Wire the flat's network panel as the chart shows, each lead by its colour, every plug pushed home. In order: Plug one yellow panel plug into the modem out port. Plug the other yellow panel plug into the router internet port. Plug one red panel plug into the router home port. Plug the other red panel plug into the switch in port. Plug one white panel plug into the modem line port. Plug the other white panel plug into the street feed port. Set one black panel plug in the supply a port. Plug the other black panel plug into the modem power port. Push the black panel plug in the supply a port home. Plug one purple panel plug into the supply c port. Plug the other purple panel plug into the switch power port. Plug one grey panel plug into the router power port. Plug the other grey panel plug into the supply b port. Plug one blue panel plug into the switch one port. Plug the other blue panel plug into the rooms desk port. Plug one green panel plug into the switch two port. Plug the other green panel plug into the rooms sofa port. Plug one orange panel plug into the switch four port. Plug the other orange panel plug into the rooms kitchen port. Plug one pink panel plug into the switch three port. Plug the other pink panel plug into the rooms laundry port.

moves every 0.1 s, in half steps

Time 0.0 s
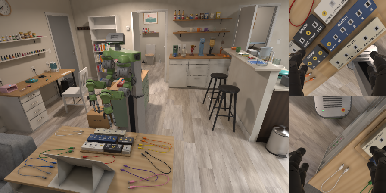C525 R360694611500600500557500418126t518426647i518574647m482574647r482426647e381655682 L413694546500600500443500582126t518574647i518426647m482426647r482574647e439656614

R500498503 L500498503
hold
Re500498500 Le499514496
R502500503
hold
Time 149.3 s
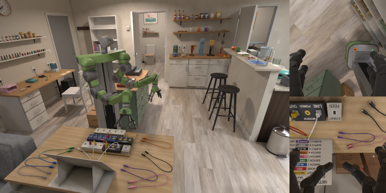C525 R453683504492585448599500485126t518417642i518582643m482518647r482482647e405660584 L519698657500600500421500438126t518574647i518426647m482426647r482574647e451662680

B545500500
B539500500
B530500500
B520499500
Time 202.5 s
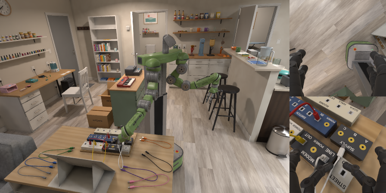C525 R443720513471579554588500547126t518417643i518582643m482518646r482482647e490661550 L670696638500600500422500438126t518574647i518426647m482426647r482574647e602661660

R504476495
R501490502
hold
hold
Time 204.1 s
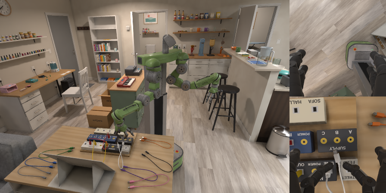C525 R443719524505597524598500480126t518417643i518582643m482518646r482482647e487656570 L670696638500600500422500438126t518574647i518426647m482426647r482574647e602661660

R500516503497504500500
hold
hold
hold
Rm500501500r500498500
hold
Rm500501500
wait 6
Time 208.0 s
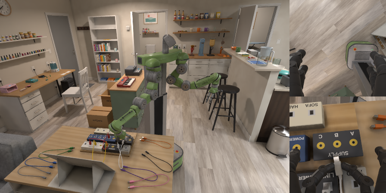C525 R443728524511589545597501476126t518417642i518582643m482513646r482487645e480657558 L670696637500600500422500438126t518574647i518426647m482426647r482574647e602661660

R522428482490524527500
R540434459484534536500
R557454439477544541500
R572486422472548537500
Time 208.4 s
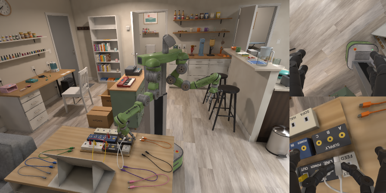C525 R450716516497594534586519453126t518417642i518582643m482513646r482487645e489653562 L670696638500600500422500438126t518574647i518426647m482426647r482574647e602661660

R581514417472546530500
R585534419472546520500
R590542426471544511500
R594544435471544501500e532526499
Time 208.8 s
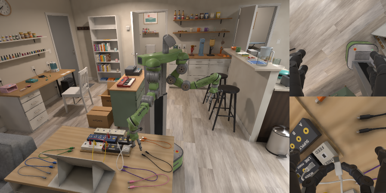C525 R467721499490598517563519425126t518417642i518582643m482513646r482487645e498656561 L670696637500600500422500438126t518574647i518426647m482426647r482574647e602661660

R598544445473546493500e528526502
R601542452476552483500
R605540462477556475500
R601534472482560468500
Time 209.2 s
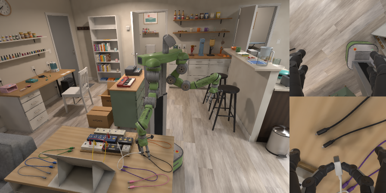C525 R488730488502600502532501405126t518417642i518582643m482513646r482487645e503660562 L670696638500600500422500438126t518574647i518426647m482426647r482574647e602661660

R593528485486560463500
R580520495490560458500
R566520502494560457500
R548518505498556460500
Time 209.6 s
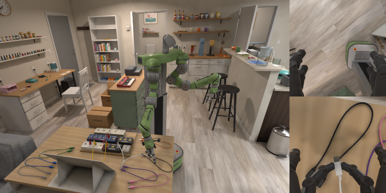C525 R506735485526596489489491401126t518417642i518582643m482513646r482487645e505662567 L670696638500600500422500438126t518574647i518426647m482426647r482574647e602661660

R536520509500550463500
R525520507503540470500
R516522506504528478500
R511526505501514487500
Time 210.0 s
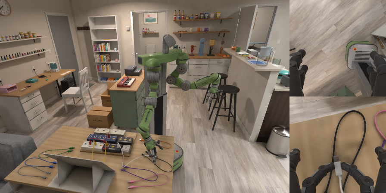C525 R512739486541589481459499409126t518417642i518582643m482513646r482487645e504664571 L670696638500600500422500438126t518574647i518426647m482426647r482574647e602661660

R506528505499506496500
R502516503
hold
R500504503
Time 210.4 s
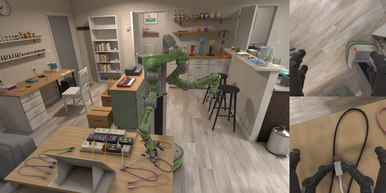C525 R513742486542588479457500410126t518417642i518582643m482513646r482487645e505666571 L670696638500600500422500438126t518574647i518426647m482426647r482574647e602661660

hold
Rt500502501m500496497r500504497
Rt500499500m500515499r500485499
Rm500513497r500487497
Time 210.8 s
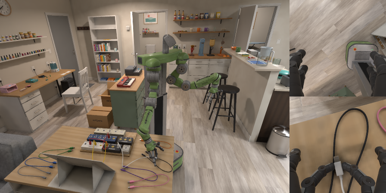C525 R513743486542588479457500410126t518417643i518582643m482516645r482486644e505666571 L670696638500600500422500438126t518574647i518426647m482426647r482574647e602661660

Rt500499499m500514497r500484498
Rm500519499r500488501
Rt500501500m500509502r500494503
Rm500501503r500499503
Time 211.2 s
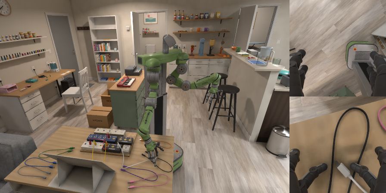C525 R513743486542588480457500410126t518416642i518582643m482535644r482469644e505666571 L670696638500600500422500438126t518574647i518426647m482426647r482574647e602661660

Rm500495503r500502503
Rt500501500m500495502r500504504
Rm500492501r500505504
Rm500495501r500505503
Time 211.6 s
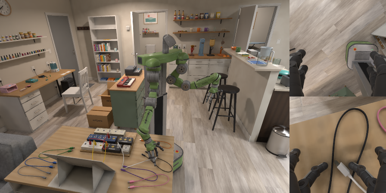C525 R513742487542588480457500410126t518418642i518582643m482530647r482471648e504666571 L670696638500600500422500438126t518574647i518426647m482426647r482574647e602661660

Rm500499500r500505501
Rr500504498
R503506500499500498500m500502499r500502495
R498492501497500495500r500498495
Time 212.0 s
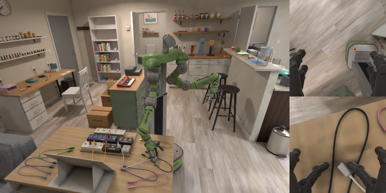C525 R513742487543588480457500410126t518418642i518582643m482528647r482473647e504666571 L670696638500600500422500438126t518574647i518426647m482426647r482574647e602661660

R492476506494502492500m500501500r500495495
R479462515489506481500r500497500
R467458526483508470500r500499502
R450458536478508459500r500501503
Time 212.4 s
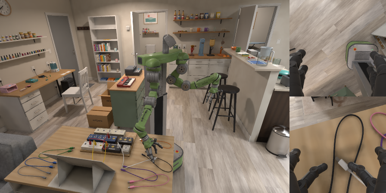C525 R510736489552581473454500411126t518418642i518582643m482529646r482470644e503665576 L670696638500600500422500438126t518574647i518426647m482426647r482574647e602661660

R438460540476504453500r500501502
R441464530475500451500
R451466518476496456500e453512487
R467478506482492464500e458520479
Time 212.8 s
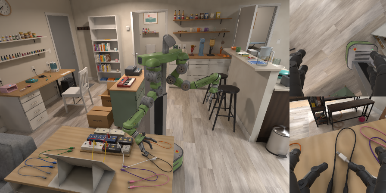C525 R499728494574555461453500412126t518418642i518582643m482529646r482470646e495667578 L670696638500600500422500438126t518574647i518426647m482426647r482574647e602661660

R480492502486492473500e465522476
R490504500491494484500e476520480
R497512502496498491500e486516488
R501508502e494510495
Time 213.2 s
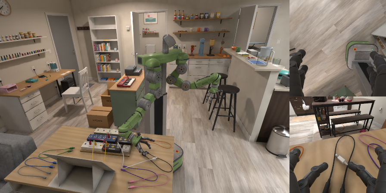C525 R497728494582541460457500410126t518418642i518582643m482529646r482471646e490671574 L670696638500600500422500438126t518574647i518426647m482426647r482574647e602661660

hold
hold
hold
Rm500492500r500508500
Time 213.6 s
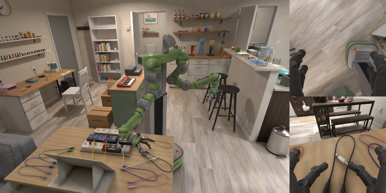C525 R497728494582541460457500410126t518418642i518582643m482529646r482471646e489671574 L670696638500600500422500438126t518574647i518426647m482426647r482574647e602661660

hold
hold
hold
hold
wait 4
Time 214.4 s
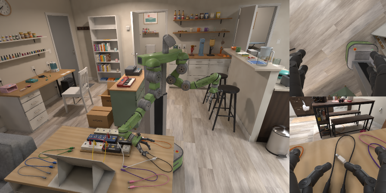C525 R497728494582541460457500410126t518418642i518582643m482521646r482478646e489671574 L670696638500600500422500438126t518574647i518426647m482426647r482574647e602661660

R504506492500494500500
R510514483500486500500
R516522471498480501500e475502441
R520528463498478501500e473502431
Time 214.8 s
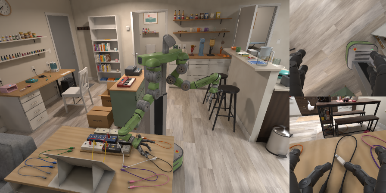C525 R499731491585540467464500407126t518418642i518582643m482521646r482478646e486671567 L670696638500600500422500438126t518574647i518426647m482426647r482574647e602661660

R521532460500476500500e473498421
R520532466500478500500e473492421
R512530482e482498447
R504530495500496503500e490502475
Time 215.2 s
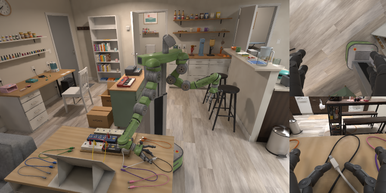C525 R503738484590540480478500402126t518418642i518582643m482521646r482478646e481670552 L670696637500600500422500438126t518574647i518426647m482426647r482574647e602661660

R500526503e492502486
R500516503
R500508503
hold
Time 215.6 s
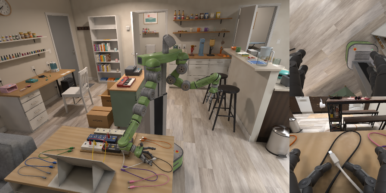C525 R503742485589540480478500402126t518418642i518582643m482521646r482478646e480670549 L670696638500600500422500438126t518574647i518426647m482426647r482574647e602661660

hold
Rm500492500r500507500
Rm500483498r500517498
Rm500484499r500517498
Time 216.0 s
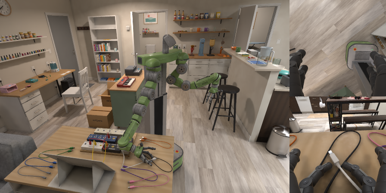C525 R503742485589541480478500402126t518418642i518582643m482515646r482483647e480670549 L670696638500600500422500438126t518574647i518426647m482426647r482574647e602661660

Rm500482496
Rm500483495
Rt500499500m500481492
Rm500480489
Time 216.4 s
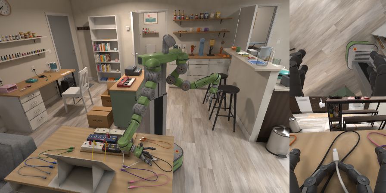C525 R503742484589541480478499402126t518417642i518582643m482506647r482488647e479670549 L670696638500600500422500438126t518574647i518426647m482426647r482574647e602661660

hold
Rm500483490
Rm500485490
hold
